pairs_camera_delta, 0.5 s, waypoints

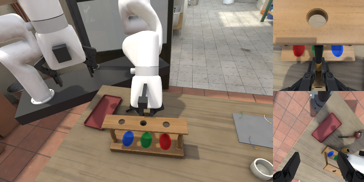R -194 -45 459, 10 75 66, 91 -33 24, 89. L 35 97 493, 1 99 17, -98 -2 18, 14. Camera 462, -10 -75 -66

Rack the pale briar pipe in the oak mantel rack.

R: position x=+0 y=+0 z=+0 rotation rx=+0.1 ry=-0.2 rz=+0.1 | L: position x=+62 y=+1 z=-12 rotation rx=-0.5 ry=+0.0 rz=+0.1 grip=-14
